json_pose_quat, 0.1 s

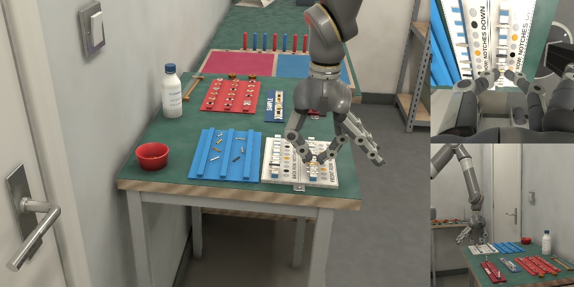R 381 -201 47, 0 0 -100, -98 21 0, 8, tips 0 -16 176, 30 124 158, 0 14 178, -30 125 157. Base. Camera 636 616 536, -4 -87 -49, -100 5 -1
{"arm": {"position": [0.381, -0.201, 0.047], "rotation": [0.001, -0.629, 0.778, 0.001], "gripper": 0.008, "thumb": [0.000, -0.016, 0.176], "index": [0.030, 0.124, 0.158], "middle": [0.000, 0.014, 0.178], "ring": [-0.030, 0.125, 0.157]}, "base": [0.000, 0.000, 0.000]}

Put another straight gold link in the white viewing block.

{"arm": {"position": [0.391, -0.207, 0.061], "rotation": [0.001, -0.647, 0.762, 0.000], "thumb": [0.000, -0.017, 0.176], "index": [0.030, 0.125, 0.157]}, "base": [0.000, 0.000, -0.001]}
